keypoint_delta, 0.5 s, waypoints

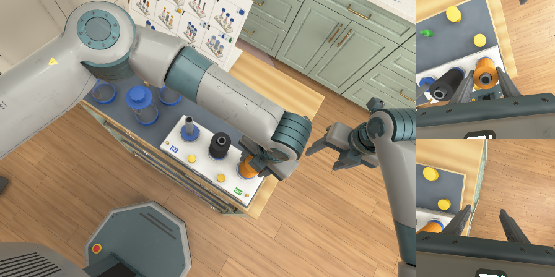R 366 652 153, 0 100 0, 88 0 -48, 75. L 161 653 132, 0 100 0, 72 0 -69, 55. Base. Camera 785, 5 95 30, 100 -5 0

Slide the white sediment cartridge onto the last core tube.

R500500500 L500481499515499487486499515 B500500500
